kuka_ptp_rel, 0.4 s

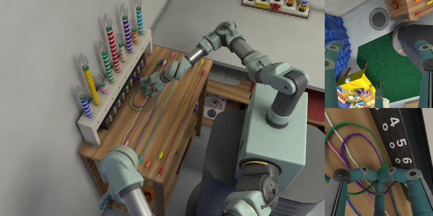R joints 72 60 -95 110 48 -60 148, 584 -317 46, 68 3 -73, 40 -85 34, 1, tips 0 -10 133, 5 3 130, -8 6 133. L joints 138 58 -111 107 -107 128 -88, 400 331 363, 0 0 -100, 0 -100 0, 142, tips 0 82 147, 71 -41 147, -71 -41 147. Torso joints 328. Base. Camera 192 618 1303, 18 -55 -82, -96 -27 -3

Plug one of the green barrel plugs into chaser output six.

R: PTP_REL {A1 -0.70, A2 -1.96, A3 0.64, A4 -3.96, A5 -0.19, A6 0.48, A7 0.00}
R: GRIP(0.0)
R: SET_thumb({thumb_x 0.0, thumb_y 1.1, thumb_z 0.4})
R: SET_index({index_x -0.1, index_y -1.0, index_z 0.4})
R: SET_middle({middle_x 0.0, middle_y -1.1, middle_z 0.4})
L: PTP_REL {A1 0.08, A2 0.04, A3 0.05, A4 0.15, A5 0.02, A6 0.05, A7 0.10}
